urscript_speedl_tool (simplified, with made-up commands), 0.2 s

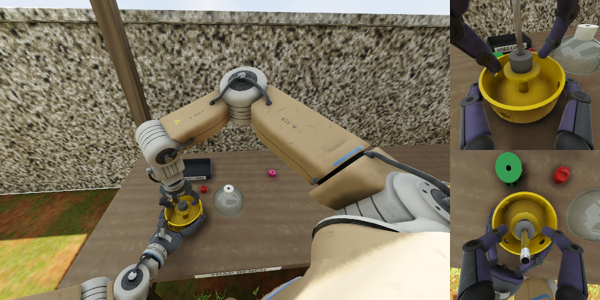R -149 461 323, -4 98 21, 98 0 19, 59, tips 0 -38 146, 0 38 147. L -148 505 313, 23 29 93, 97 0 -24, 126, tips 0 67 147, 0 -75 146. Base. Head -41 35. Camera 542, 0 58 82, 100 0 0

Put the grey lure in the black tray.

right: speedl(in_tool([0.000, 0.000, 0.000, 0.00, 0.00, 0.00]), a=5)
right: rq_move(154)
right: set_thumb([0.000, 0.000, 0.000])
right: set_index([0.000, 0.000, 0.000])
left: speedl(in_tool([0.000, 0.000, 0.000, 0.00, 0.00, 0.00]), a=5)
left: rq_move(31)
left: set_thumb([0.000, 0.000, 0.000])
left: set_index([0.000, 0.000, 0.000])
set_base([0.000, 0.000, 0.00])
set_head([0.00, 0.00])
